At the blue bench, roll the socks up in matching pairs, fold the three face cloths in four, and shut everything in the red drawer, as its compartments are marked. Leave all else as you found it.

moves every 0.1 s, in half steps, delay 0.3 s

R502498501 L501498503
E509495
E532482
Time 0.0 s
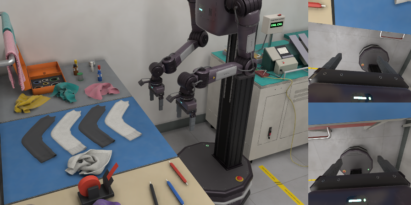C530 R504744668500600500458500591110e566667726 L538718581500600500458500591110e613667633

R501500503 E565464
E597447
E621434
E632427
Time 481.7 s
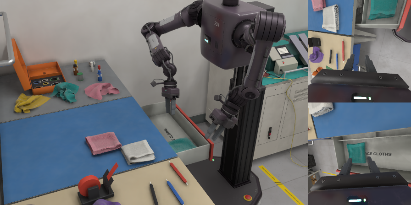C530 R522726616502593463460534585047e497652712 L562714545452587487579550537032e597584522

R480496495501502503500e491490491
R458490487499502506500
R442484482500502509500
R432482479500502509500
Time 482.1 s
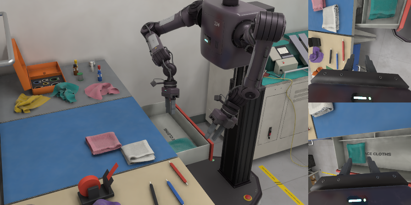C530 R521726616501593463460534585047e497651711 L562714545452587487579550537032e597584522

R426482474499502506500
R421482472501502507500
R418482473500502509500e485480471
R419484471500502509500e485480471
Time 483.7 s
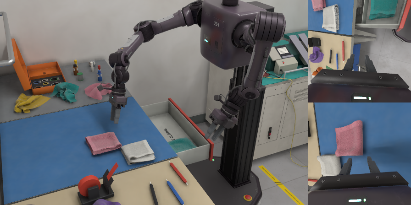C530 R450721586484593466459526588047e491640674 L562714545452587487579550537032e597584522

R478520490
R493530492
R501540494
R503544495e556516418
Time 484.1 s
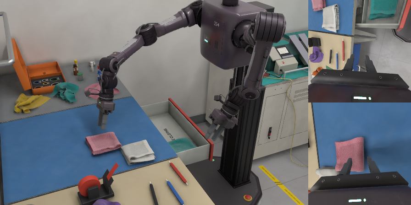C530 R439725580482592466459525588047e495640660 L562714545452587487579550537032e597584522

R499532493499500502500e554510428
R502518496499500502495e530508465
R504510506498500499500e506506496
R507506508495500496489e489500515
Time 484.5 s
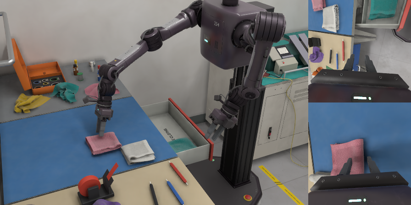C530 R438734577482592466459525588047e504643646 L562714545452587487579550537032e597584522

R506500505493500497500e484498519
R507498503493500497493
R509498500491500496500
R509498500491500496494
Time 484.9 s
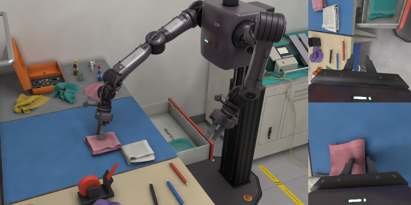C530 R438736576483592463459527587036e503643648 L562714545452587487579550537032e597584522

R510498498489500495500
R509498500486500493494
R510498498484500492500
R507498499484500492491
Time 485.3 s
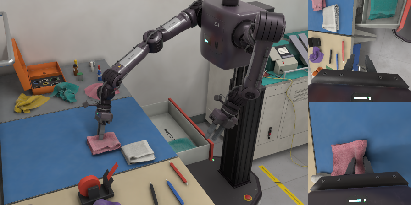C530 R438736575486589457460534585023e501643652 L562714545452587487579550537032e597584522

R508496497489500495500
R508494497498500499493
R509494495504500502493
R506494496503500504494
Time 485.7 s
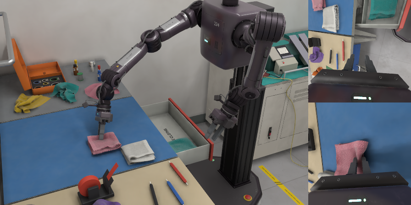C530 R439736574491585448463546581014e499645656 L562714546452587487579550537032e597584522

R504494500501500503494
R503496504502500501495
R505486504502500501500
R505474503505500503500
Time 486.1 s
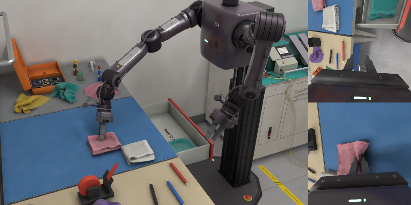C530 R440735572490585449462544581010e499644655 L562714545452587487579550537032e597584522

R504466502507500503500
R507464499509500504500
R505474503
hold
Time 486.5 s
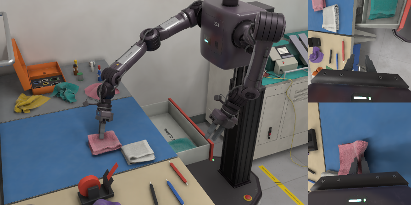C530 R440732572489587452462541583010e497641656 L562714545452587487579550537032e597584522

R502496505
hold
R505498504502498501500
R505498504
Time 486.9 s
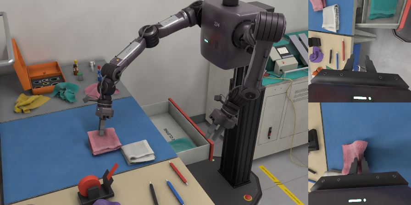C530 R440728571487588454461538584010e496639656 L562714545452587487579550537032e597584522

hold
hold
hold
hold
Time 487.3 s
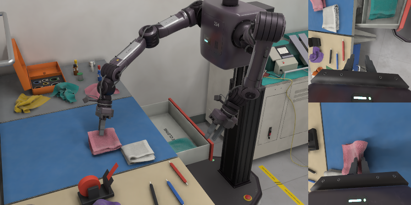C530 R441728571487588455461537584010e497639655 L562714545452587487579550537032e597584522

hold
R506496507
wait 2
R503498504
hold
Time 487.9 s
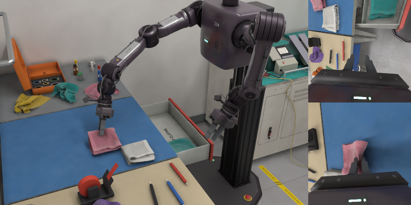C530 R441728572487588455461537584010e496638657 L562714545452587487579550537032e597584522

R506492501498500499500
R510474493495500497500
R510454487493500497500
R511444485493500497500
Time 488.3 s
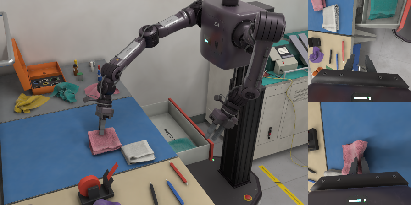C530 R441727571488588454461538584010e496638657 L562714545452587487579550537032e597584522

R515440487493500497500
R520438496e485468526
R525440507e480464533
R534450516
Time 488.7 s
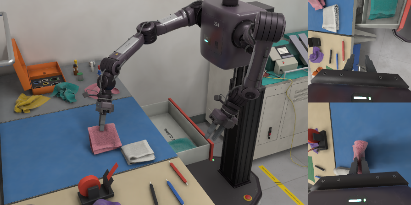C530 R443717567490586450462543582010e493634661 L562714545452587487579550537032e597584522

R542464520
R548482525
R553494527
R563500532
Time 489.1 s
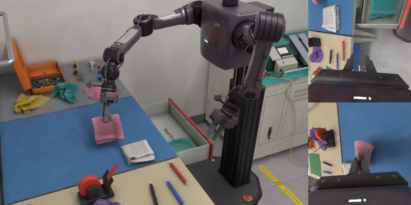C530 R450706570490586450462543582010e489628671 L562714545452587487579550537032e597584522

R572500536
R578500541e496502551
R583500544e498502552
R587500545e500506547
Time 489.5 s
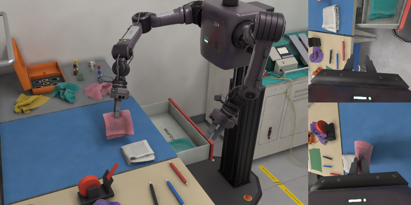C530 R463705576489586450462543582010e487629683 L562714545452587487579550537032e597584522

R591502547501498498500e501506545
R591502547e502506543
R591504547e503506537
R589502546e503506530
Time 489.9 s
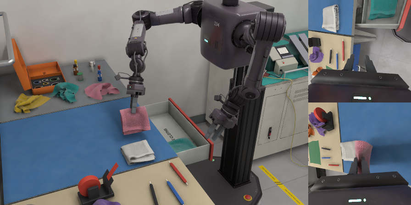C530 R482706586490586450462543582010e487630694 L562714545452587487579550537032e597584522

R585502544e504512529
R578504541e503508521
R571504538499498497500
R562504533
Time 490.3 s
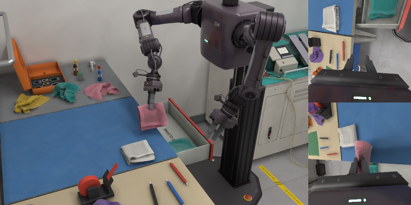C530 R500706594490586450462543582010e487631700 L562714545452587487579550537032e597584522

R554508530
R550522526
R546540524
R544560523e510534507
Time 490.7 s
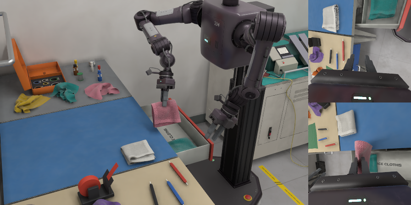C530 R516708603491586450462544581010e489634704 L562714545452587487579550537032e597584522

R543574522e512536508
R537578520499498497500
R529572518
R522556515
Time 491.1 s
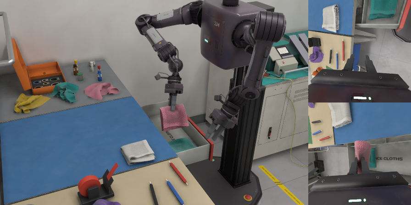C530 R526721607492586450462544582010e491641705 L562714545452587487579550537032e597584522

R514534509500500500500
R507514503
R504502502
hold
